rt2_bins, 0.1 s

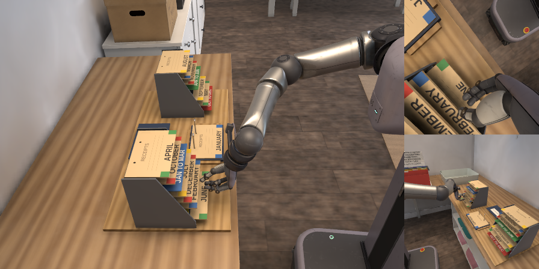R 555 120 848, 89 8 -44, -44 -5 -90, 11, tips 12 28 104, 20 51 105, 5 51 105, -8 34 55. Base. Camera 433 758 1561, 15 -76 -64, -99 -14 -6

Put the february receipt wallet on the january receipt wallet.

0 128 128 128 128 128 128 221 128 128 128 128 128 128 128 128 128 128 128 128 128 128 128
